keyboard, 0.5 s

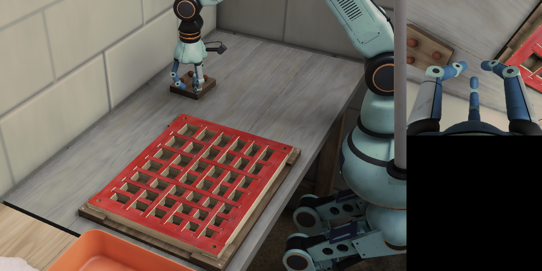R -36 800 1390, 1 100 1, -48 2 -88, 31, tips 0 -23 146, 20 11 147, -20 12 147. Base. Camera 889, 0 58 82, 100 0 0

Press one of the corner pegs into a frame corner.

> a3 r1 w117 k1
